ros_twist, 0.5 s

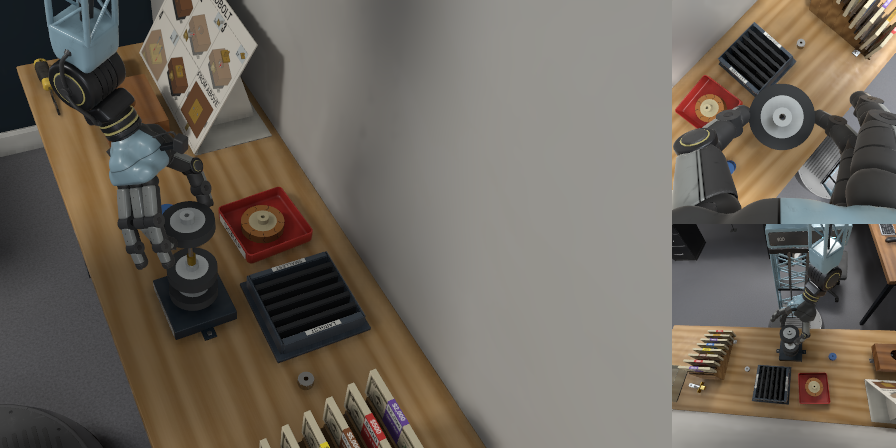R 522 -6 1039, 33 -42 -84, -78 -62 0, 83, tips 0 -56 176, 30 94 176, 0 50 178, -30 96 175. Camera 297 -812 1944, 37 57 -74, 89 -45 9

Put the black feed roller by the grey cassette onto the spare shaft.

twist: {linear: {x: 0.000, y: -0.003, z: -0.014}, angular: {x: 0.00, y: 0.00, z: 0.00}}
gripper: {position: 0.068}
thumb: {thumb_x: 0.000, thumb_y: 0.000, thumb_z: 0.000}
index: {index_x: 0.000, index_y: 0.000, index_z: 0.000}
middle: {middle_x: 0.000, middle_y: 0.000, middle_z: 0.000}
ring: {ring_x: 0.000, ring_y: 0.000, ring_z: 0.000}
